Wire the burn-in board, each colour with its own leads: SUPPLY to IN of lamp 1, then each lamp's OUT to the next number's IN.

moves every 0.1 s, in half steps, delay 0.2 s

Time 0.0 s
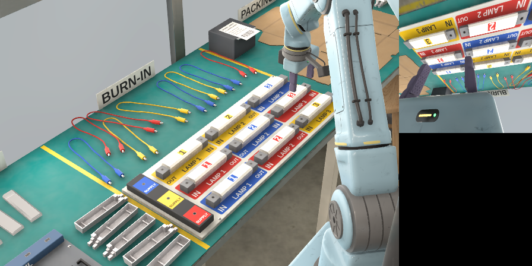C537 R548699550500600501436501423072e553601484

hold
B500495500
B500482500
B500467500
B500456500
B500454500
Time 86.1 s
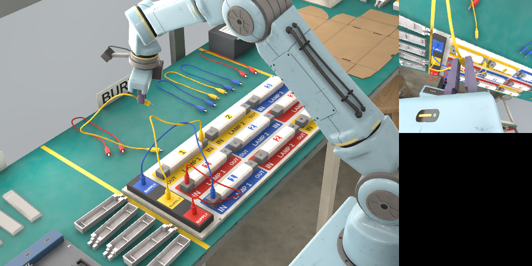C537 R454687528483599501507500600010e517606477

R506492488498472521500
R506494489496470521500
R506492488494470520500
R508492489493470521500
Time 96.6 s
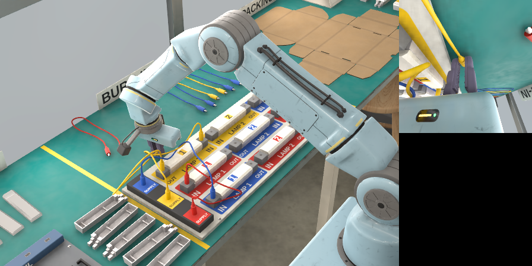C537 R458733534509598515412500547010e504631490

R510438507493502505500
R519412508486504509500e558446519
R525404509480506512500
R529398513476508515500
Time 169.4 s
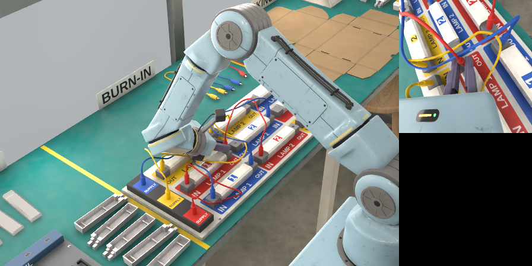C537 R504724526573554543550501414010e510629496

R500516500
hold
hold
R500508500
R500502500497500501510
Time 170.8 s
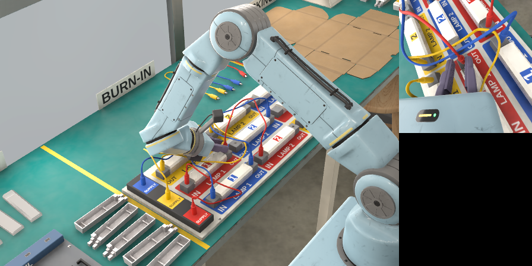C537 R502722524573554543550501413021e510629496

R493400496e528436463
R499398497e533438463
R500398500e535442464
R500402500
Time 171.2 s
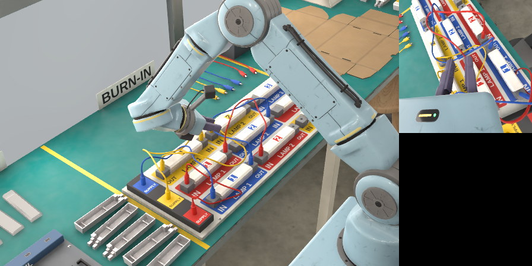C537 R499702521573554542550501413021e513617488

R500418500
R500440500
R499468502
R499490502
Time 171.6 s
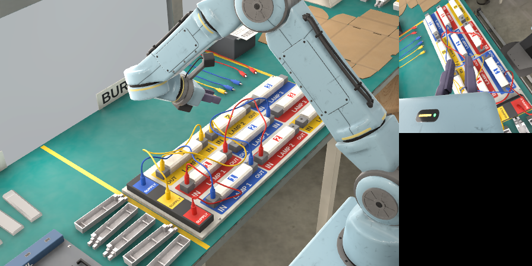C537 R499683521573554542550501413021e521605480

hold
R500500500
hold
hold
hold
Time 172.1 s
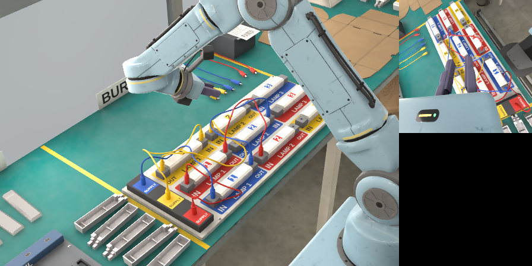C537 R499680521573554542550500413021e522603478

B500493500
B500481500
B500467500
B500455500
B500447500
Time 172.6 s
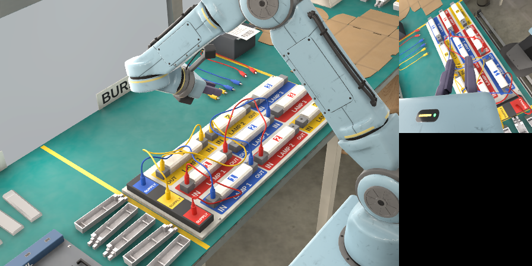C537 R501680524573554543550501413021e524603481

B500443500
B500441500
B501445500
B501451500
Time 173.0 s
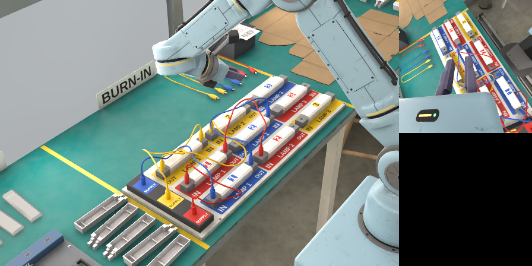C537 R517680544573554542550500413021e542603503

B499460500
B499473500
B501486500
hold
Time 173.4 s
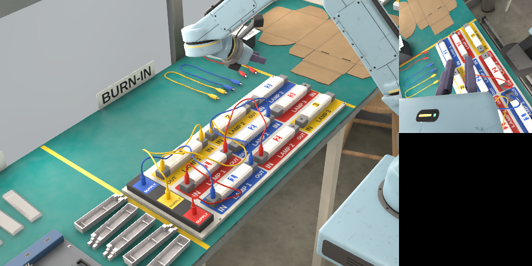C537 R529680558573554542550500413021e552603515

hold
hold
hold
hold
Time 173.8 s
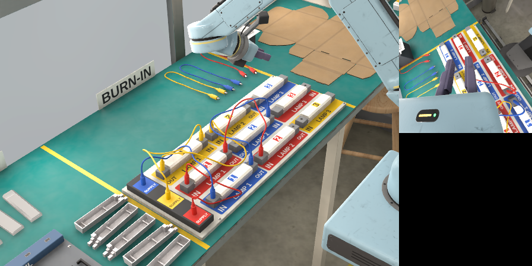C537 R531680561573554542550501413021e554603518

R501500503499500502500
R500506513496506507500
R500512525493512514500
R501516537490516519500
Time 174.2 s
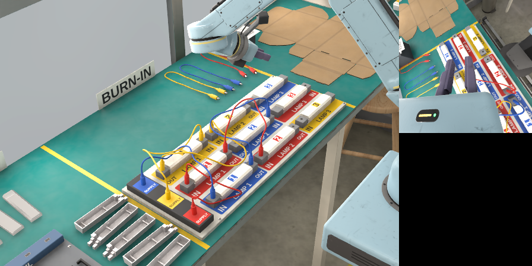C537 R531680561572555542550501413021e555604519

R502518544489520526500
R501520546488520528500
R501520546491520527500
R499522545492520528500
